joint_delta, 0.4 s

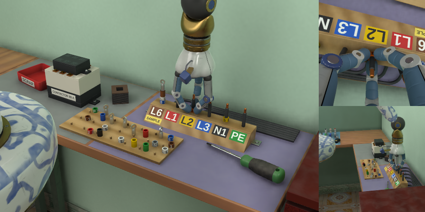R joints 6 55 -2 86 2 39 -89, 583 -69 763, 0 0 -100, 17 99 0, 7, tips 0 -11 146, 10 6 146, -10 6 145. Torso joints 519. Base. Camera -151 -544 1243, 69 54 -48, 62 -78 1

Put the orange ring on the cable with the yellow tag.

R500497500501500501500504t500497500i502501500m498501500 B500500500
